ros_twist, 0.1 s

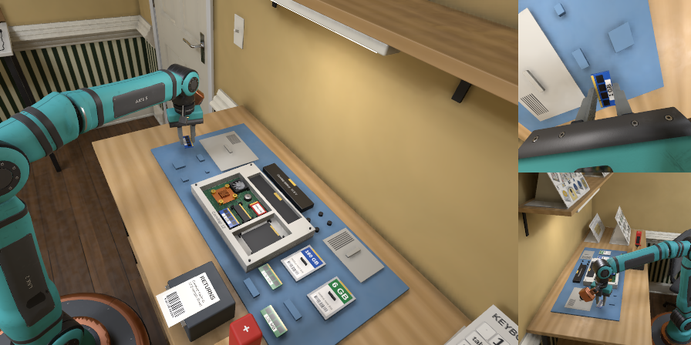R 690 123 58, 0 0 -100, -88 48 0, 29. Base. Camera 135 -617 743, 60 44 -67, 65 -75 8

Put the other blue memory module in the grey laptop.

twist: {linear: {x: -0.067, y: -0.264, z: 0.019}, angular: {x: 0.01, y: -0.01, z: 0.16}}
gripper: {position: 0.021}
cmd_vel: {linear: {x: 0.000, y: 0.000}, angular: {z: 0.00}}
